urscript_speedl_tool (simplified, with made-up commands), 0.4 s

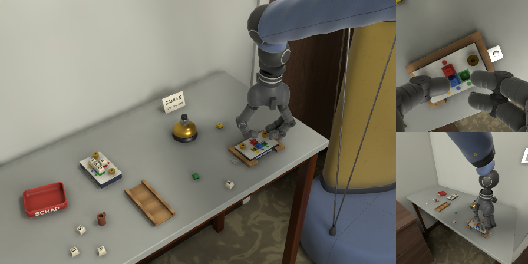R 179 867 1032, -1 100 0, 99 1 16, 23, tips 0 -26 166, 15 19 160, -15 19 160. Camera 919, 0 64 77, 100 0 0

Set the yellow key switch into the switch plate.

speedl(in_tool([0.090, -0.092, 0.002, 0.07, -0.07, 1.07]), a=5)
rq_move(225)
set_thumb([0.000, 0.006, -0.006])
set_index([0.000, 0.000, 0.000])
set_middle([0.000, 0.000, 0.000])
